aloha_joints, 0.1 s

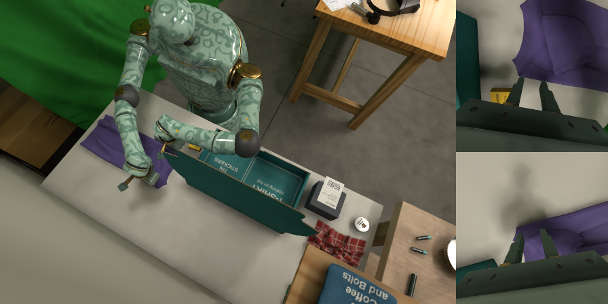R joints 104 -17 -74 35 115 -128 -83, 620 59 851, 0 -11 -99, -2 -99 11, 34. L joints 122 30 -103 116 125 -87 110, 461 68 853, 0 -11 -99, 0 -99 11, 33. Torso joints 166. Base. Camera 752 471 1864, -36 -17 -92, -47 88 2
[2.128, 0.517, -1.792, 2.032, 2.186, -1.526, 1.918, 0.30, 1.811, -0.301, -1.284, 0.612, 2.004, -2.228, -1.457, 0.31, 0.166, 0.000, 0.000, 0.000]

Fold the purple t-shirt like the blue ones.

[2.121, 0.528, -1.795, 2.038, 2.176, -1.523, 1.913, 0.30, 1.810, -0.327, -1.284, 0.575, 1.986, -2.210, -1.478, 0.31, 0.166, 0.000, 0.000, 0.000]
